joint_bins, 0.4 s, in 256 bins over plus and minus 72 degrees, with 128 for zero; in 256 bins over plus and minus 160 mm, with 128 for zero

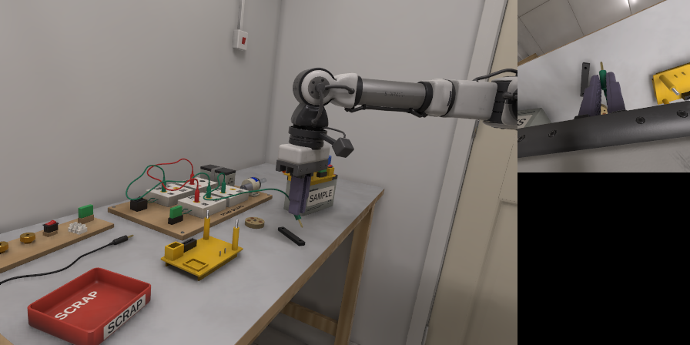R joints 88 90 -91 123 -91 88 -136, 604 -177 871, 1 0 -100, 15 99 0, 9. Torso joints 624. Base. Camera 377 411 1079, 46 -86 -23, -86 -49 10

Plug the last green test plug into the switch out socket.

116 128 137 110 119 119 118 0 131 128 128 128
